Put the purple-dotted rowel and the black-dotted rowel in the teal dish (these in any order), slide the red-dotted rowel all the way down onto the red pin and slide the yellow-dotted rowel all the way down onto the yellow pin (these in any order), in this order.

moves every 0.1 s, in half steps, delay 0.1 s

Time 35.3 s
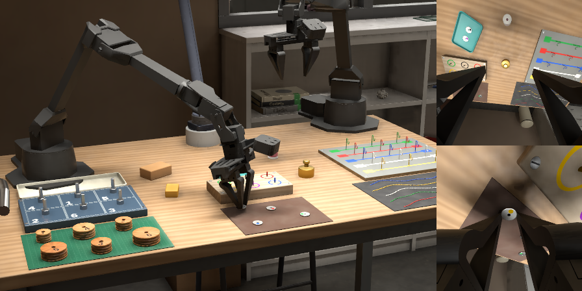C517 R511653622522597491547498588021 L547597696501600503588498548066

R489370568496486491500
R479402582496486491500
R473434588497488494500
R479460573495490493500
R488476553
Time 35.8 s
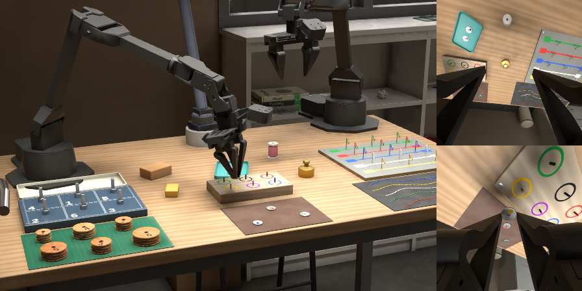C517 R507640635523597492540498592021 L547597696501600503588498548066

R497482530
R501484514
R503496504498500495500
R500508500499500497500
R500508500500500500500
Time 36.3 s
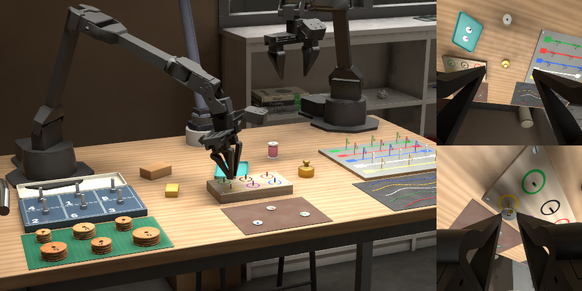C517 R506643640524597492538498593021 L547597696501600503588498548066

R500508500
hold
hold
R500500496
R498502495
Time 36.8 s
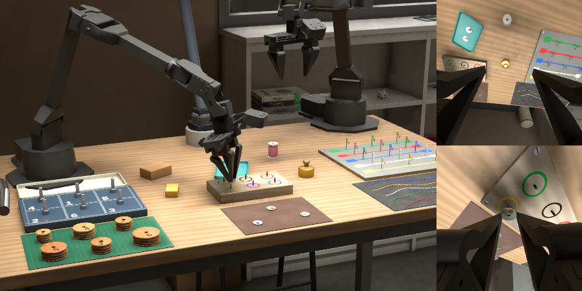C517 R505645640523597492538498593021 L547597696501600503588498548066

R498504495
hold
R499502497
hold
hold
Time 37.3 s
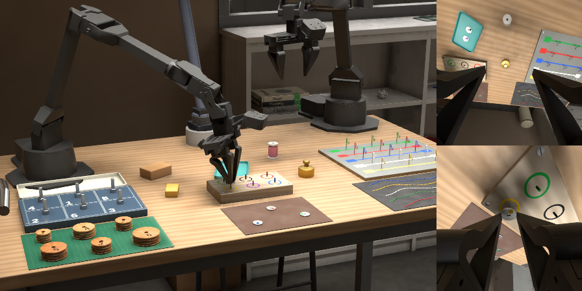C517 R505646640523597492538498593021 L547597696501600503588498548066

hold
R503496499
R503496502
hold
R503496502
hold
hold
R503496502
R505498503
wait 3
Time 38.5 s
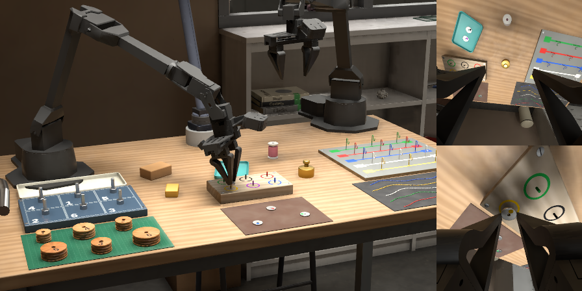C517 R505647640523597492538498593021 L547597696501600503588498548066

R505498503
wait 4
R503500499
R501506498501502498500
R499510497
R499512497
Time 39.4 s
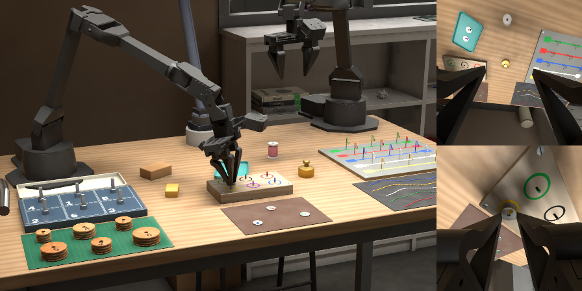C517 R505647640523597492538498593021 L547597696501600503588498548066

R500510496
R500508496
hold
hold
hold
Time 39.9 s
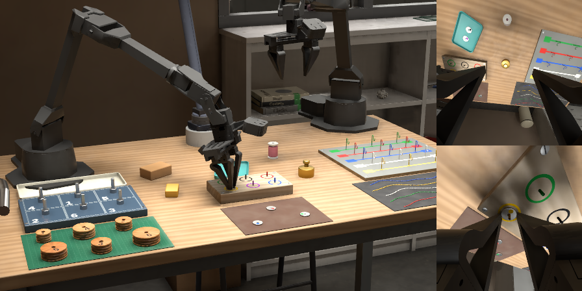C517 R505649640523597493539498592021 L547597696501600503588498548066

R499498497499500497510
R499496497499500497507
hold
hold
hold
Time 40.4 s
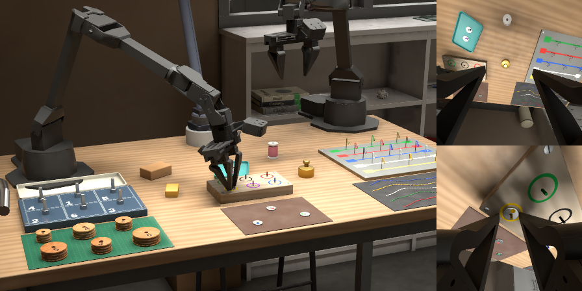C517 R505649639523597493539498592028 L547597696501600503588498548066

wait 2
R507464499497500494504
R513434498497500489500
R515416502495500488500
R519404499
R537414479497502489500
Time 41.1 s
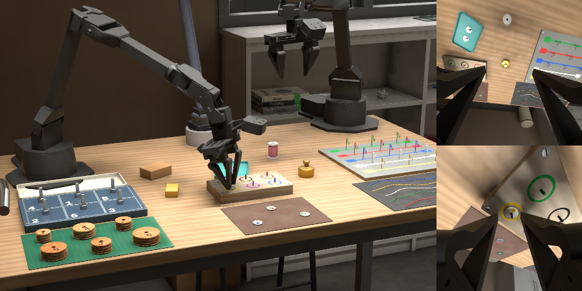C517 R505647639523597493539498592032 L547597696501600503588498548066

R554436457498504495500
R579452432499506497500
R591480420500506500500
R590498422499506497500
R579510432
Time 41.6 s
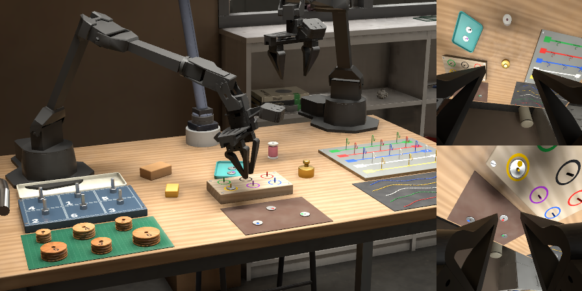C517 R516640631524597492541498591032 L547597696501600503588498548066

R564526447498504495500
R552536461
R538536473500502496500
R528528483500502496500
R519510487
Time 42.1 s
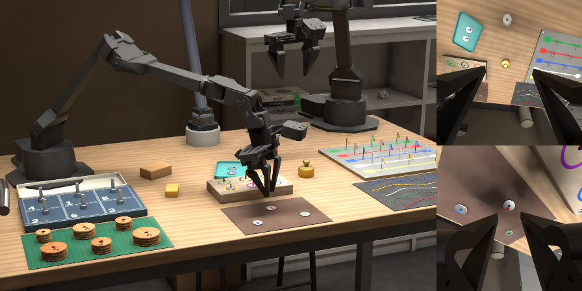C517 R526648623523597492543497590032 L547597696501600502588498548066

R515496490
hold
hold
R507494495498500495500
R504508497499500497500
R501516498498498499500
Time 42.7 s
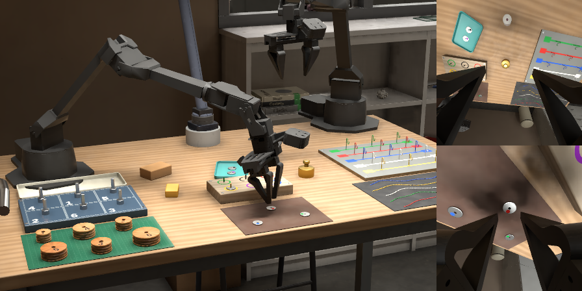C517 R527651622524597492544497590032 L547597696501600502588498548066

R498522499
R501516498
R503508499497498498500
R503502499
R504498500
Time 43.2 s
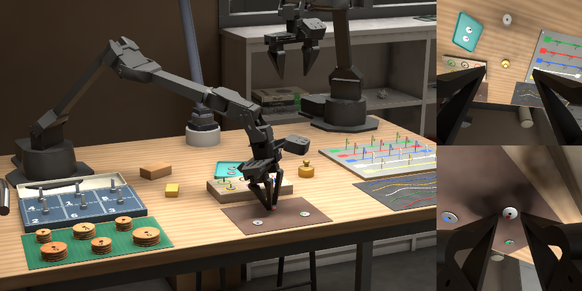C517 R527655622523597492543497590032 L547597696501600502588498548066

hold
hold
R504494500499498497483
R504492500499498497479
hold
hold
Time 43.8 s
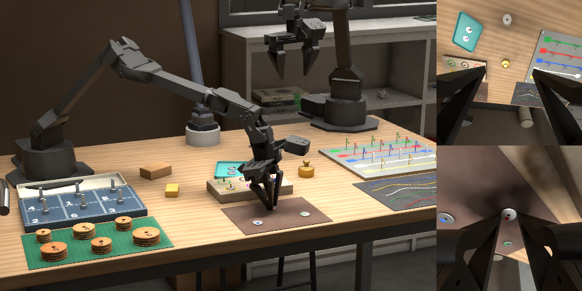C517 R527655623524597492542497591022 L547597696501600502588498548066

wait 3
R508450491495502493500
R514410492493500487500
R514378508493494487500
R515348531494486485500
R513340567494480485500
R510358600496474486500
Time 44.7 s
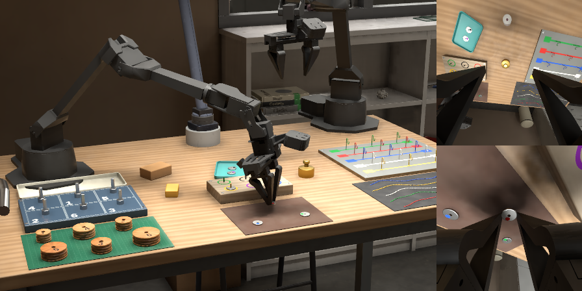C517 R527650624523597492540498592021 L547597696501600502588498548066

R506392627497474489500
R505426643496474491500
R504444640496476491500
R504454626497480489500
R504460599497484489500
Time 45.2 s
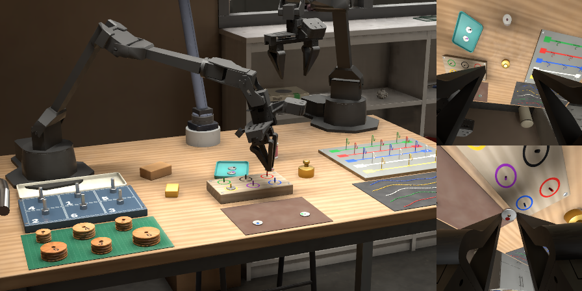C517 R527640646525597496525497597021 L547597696501600502588498548066

R504470571
R503494543498494495500
R502514522499498497500
R502514508500498500500
R502512501500500500500
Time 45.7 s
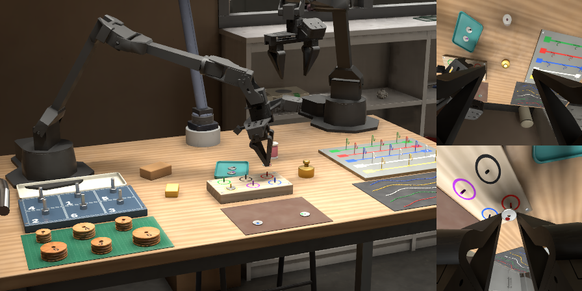C517 R527642660525597498518497598021 L547597696501600502588498548066

R502508501
hold
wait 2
R503496502
R505498503
R505500503
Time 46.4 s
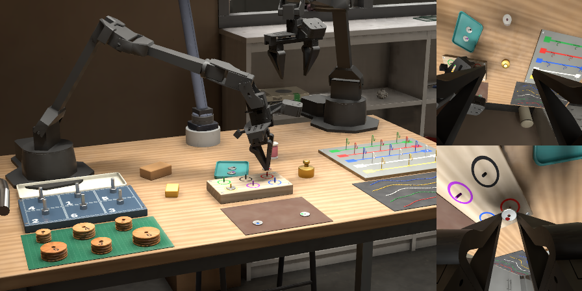C517 R527645660524597498518497598021 L547597696501600502588498548066

hold
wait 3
R503494504
hold
R504496505
hold
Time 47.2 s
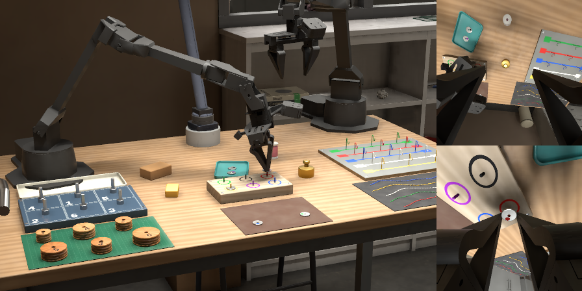C517 R527646660524597498518497598021 L547597696501600502588498548066

R503496504
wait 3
R503496502
hold
R504496500
hold
hold
R506494501
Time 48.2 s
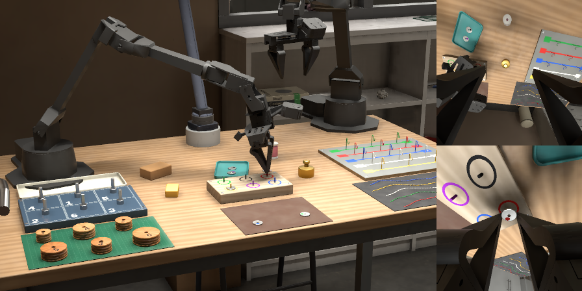C517 R527647660524597498518497598021 L547597696501600502588498548066

hold
hold
hold
R504500500497502496500
R502510501
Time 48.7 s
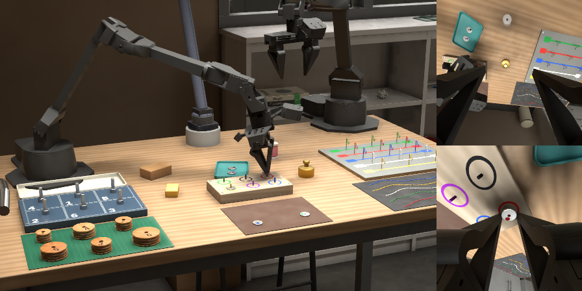C517 R527647660524597498518497598021 L547597696501600502588498548066

R502514501497502496500
R501514503
hold
hold
hold
R501498503498500499510
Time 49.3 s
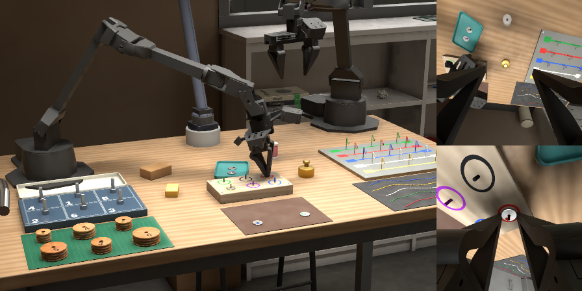C517 R527649660525597497519498598021 L547597696501600502588498548066

R501496503498500499507
hold
R502496508501500498500
R501496507
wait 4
R509458505499500493518
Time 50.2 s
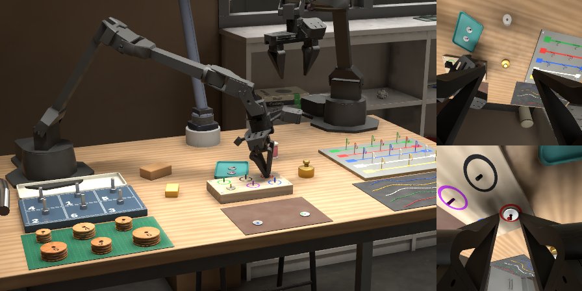C517 R527649659525597496519499598027 L547597696501600502588498548066

R512424502499500486500
R516402509
R515384511
R504360505498498487500
R486348501499500490500
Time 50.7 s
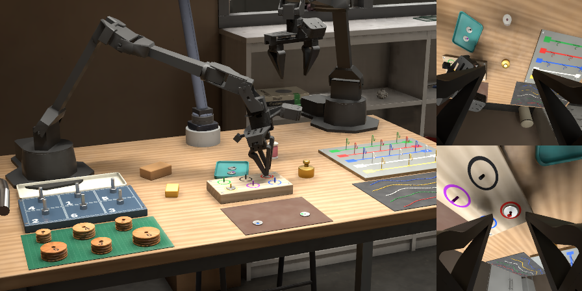C517 R527646660525597496519499598045 L547597696501600502588498548066

R453346506500500500500
R423350510503498506500
R410356513503498511500
R407368514505498512500
R423390514502500508500
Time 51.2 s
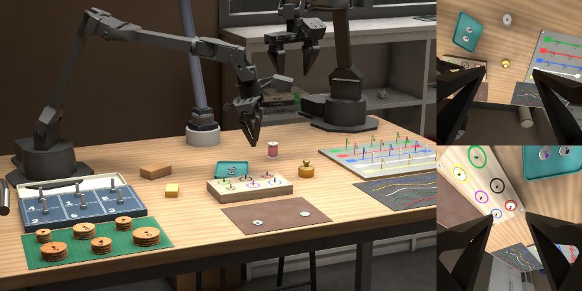C517 R518628661518598498519498598045 L547597696501600502588498548066

R443412511503500504500
R464434507
hold
hold
hold
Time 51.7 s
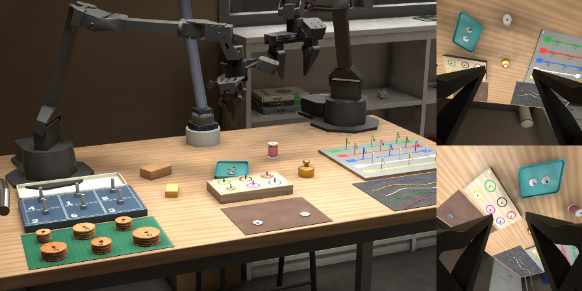C517 R508618663510599500518498598045 L547597696501600502588498548066

hold
hold
hold
hold
hold
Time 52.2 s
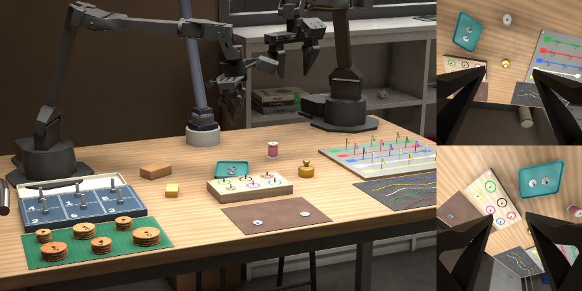C517 R508618663510599500518498598045 L547597696501600502588498548066

hold
hold
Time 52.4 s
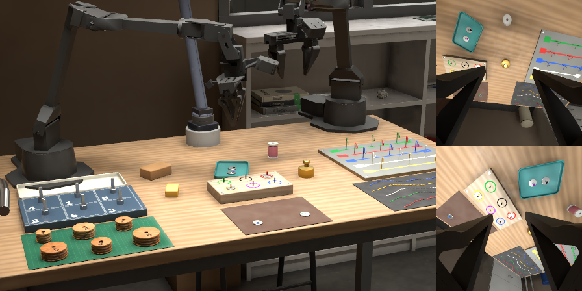C517 R508618663510599500519498598045 L547597696501600502588498548066

hold
hold
hold
hold
hold
hold
hold
hold
hold
R496462500
done
